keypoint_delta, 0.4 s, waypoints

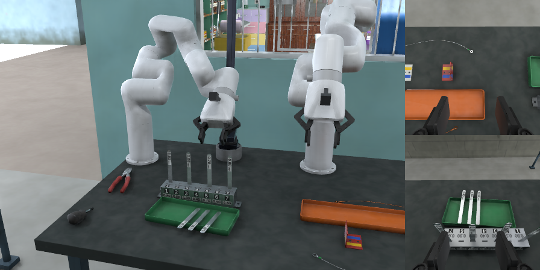R 22 444 1182, -23 53 -82, -96 1 28, 60. L 305 390 1006, -14 86 -49, -96 0 28, 60. Camera 636, -1 35 94, 100 2 0

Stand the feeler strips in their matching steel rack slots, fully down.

done
